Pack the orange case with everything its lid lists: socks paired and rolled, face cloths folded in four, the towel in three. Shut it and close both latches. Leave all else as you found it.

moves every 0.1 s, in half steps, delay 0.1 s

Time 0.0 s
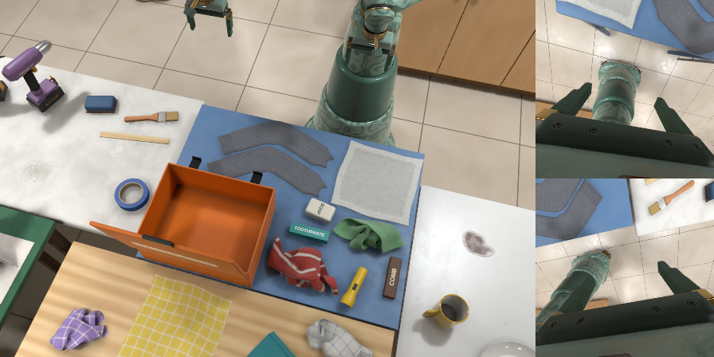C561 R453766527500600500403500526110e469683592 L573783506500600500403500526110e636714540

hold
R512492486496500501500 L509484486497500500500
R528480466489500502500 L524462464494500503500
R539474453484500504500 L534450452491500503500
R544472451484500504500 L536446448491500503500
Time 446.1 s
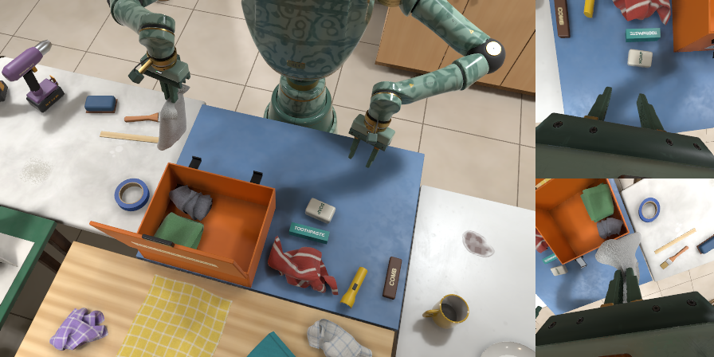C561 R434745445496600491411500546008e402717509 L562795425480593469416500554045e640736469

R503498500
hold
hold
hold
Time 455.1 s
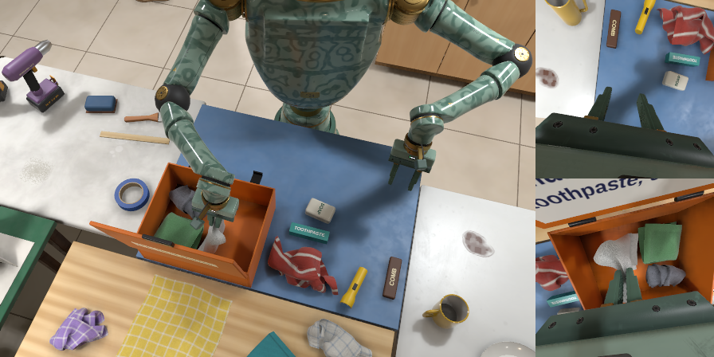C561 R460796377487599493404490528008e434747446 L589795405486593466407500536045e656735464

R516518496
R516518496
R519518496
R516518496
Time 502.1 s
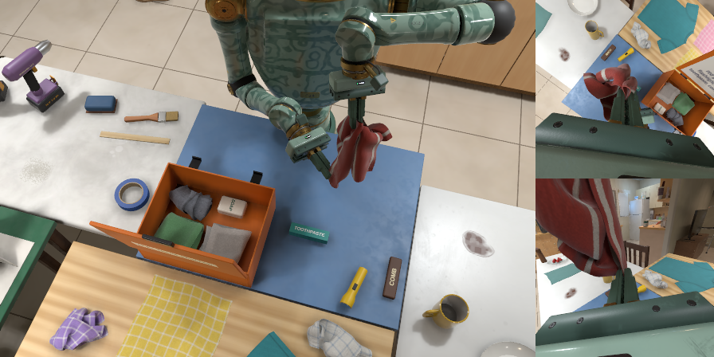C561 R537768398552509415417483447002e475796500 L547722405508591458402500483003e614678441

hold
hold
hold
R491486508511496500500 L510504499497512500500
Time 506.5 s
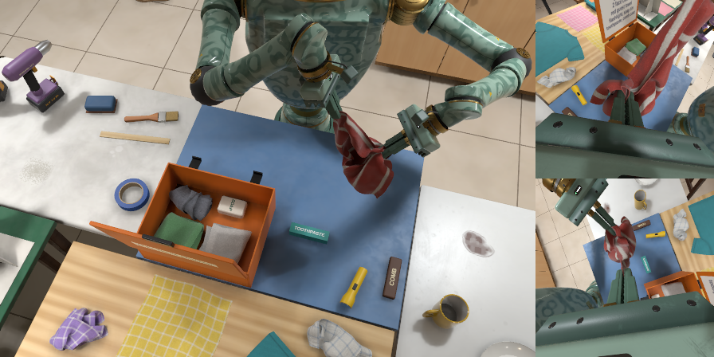C561 R537717410538591482458500409002e463716432 L564745400428567483477500597009e653733458

L501500501500500500521
hold
hold
L517508503500506506500
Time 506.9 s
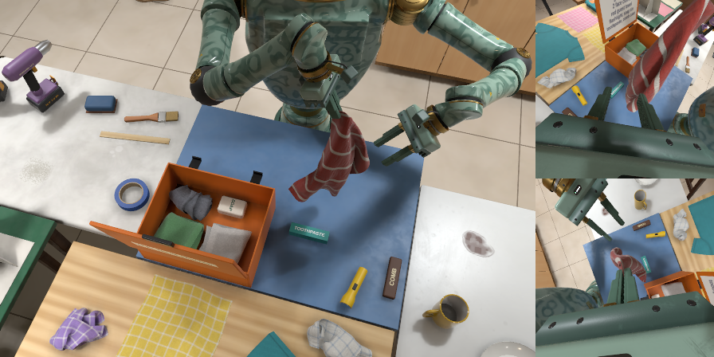C561 R537717410538591483458500409002e463716432 L564745400427567482477500597045e653733458

L539516504498512513500
L552522503497514517500
L552522503498516518500
L549522503498516518500
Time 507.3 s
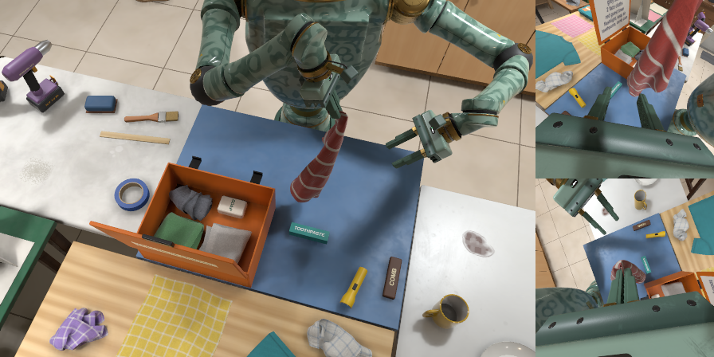C561 R537717410538591482458500409002e463716432 L573749401420559488486500599045e656735464

L548522505498514518500
L545532504498514518500
L539546504499514523500
L537554504501512524500
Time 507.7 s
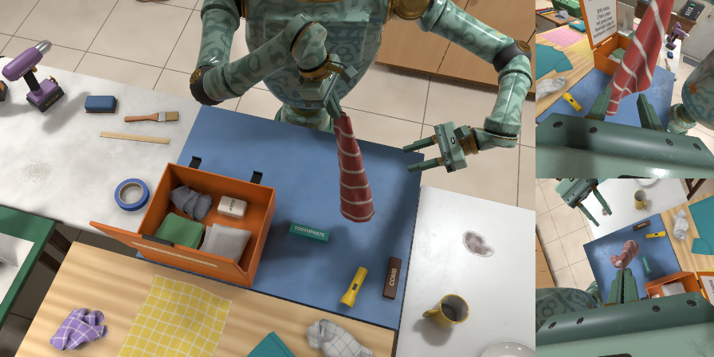C561 R537717410539591482458500409002e463716432 L584755402411546497497500600045e659738470

L534552504499512523500e483554505
L534550504499512523500e458594498
L534552504502512523500e429622495
L524538505502508514500e439588494
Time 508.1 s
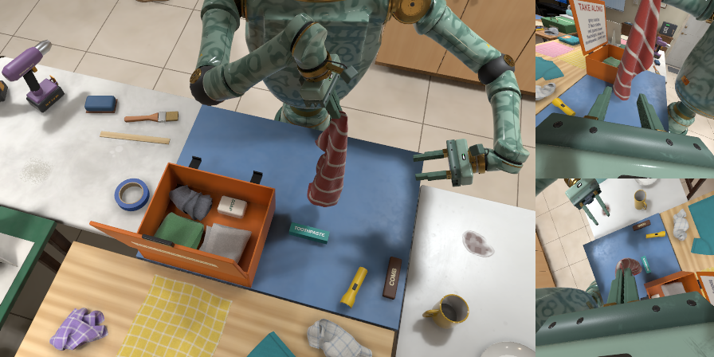C561 R537717410538591482458500409002e463716432 L592767403404528506506500600045e654752472

L508518503e472536496
hold
L497498503500500500500
hold
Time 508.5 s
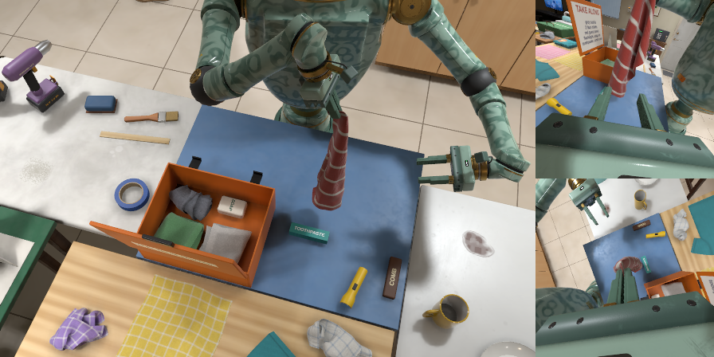C561 R537717410538591482458500409002e463716432 L594771403403524508508500600045e646763471

hold
hold
hold
hold
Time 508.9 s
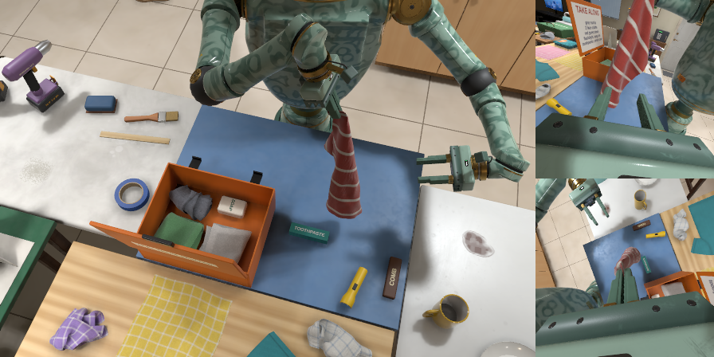C561 R537717410538591482458500409002e463716432 L594771403403524508508500600045e646764471

hold
hold
hold
hold
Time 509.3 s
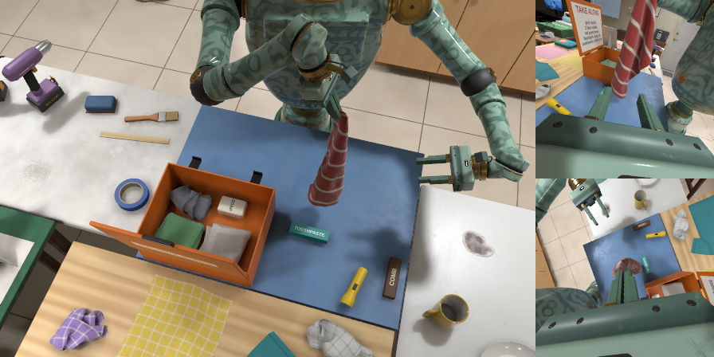C561 R537717410538591482458500409002e463716432 L594770403403524508508500600045e646764471

hold
hold
hold
hold
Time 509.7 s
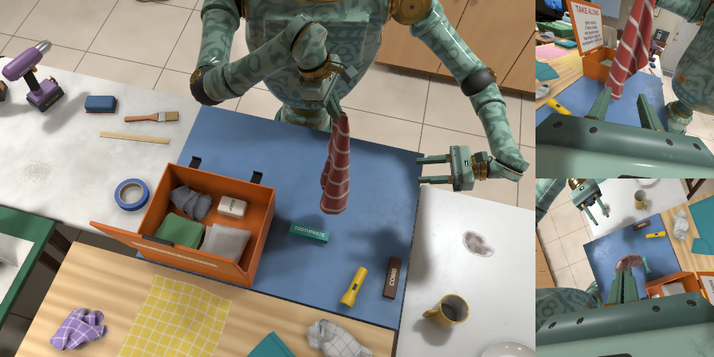C561 R537717410538591482458500409002e463716432 L594770403403524508508500600045e646764471

hold
hold
hold
hold
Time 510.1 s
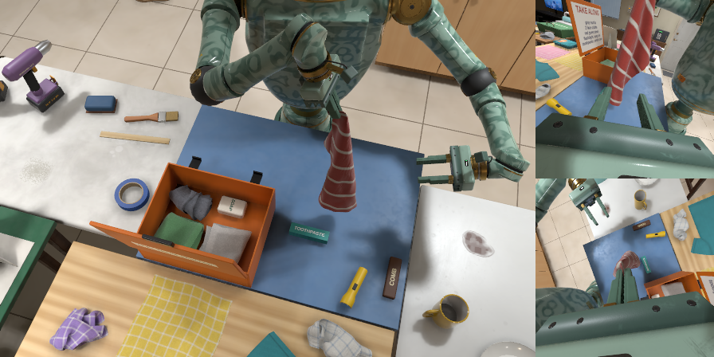C561 R537717410538591482458500409002e463716432 L594770403403524508508500600045e646764471

hold
hold
hold
hold
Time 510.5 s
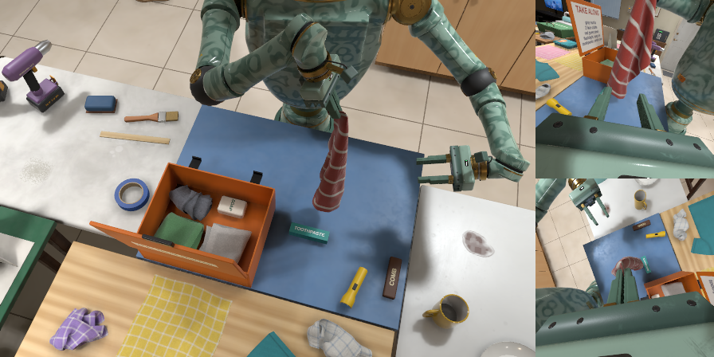C561 R537717410538591482458500409002e463716432 L594770403403524508508500600045e646764471

hold
hold
hold
hold
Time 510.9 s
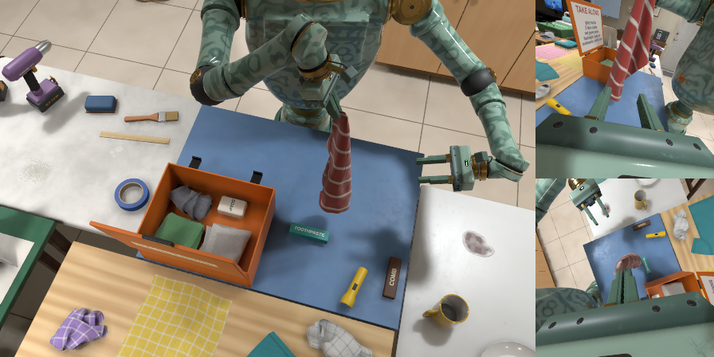C561 R537717410538591482458500409002e463716432 L594770403403524508508500600045e646764471

hold
hold
hold
hold
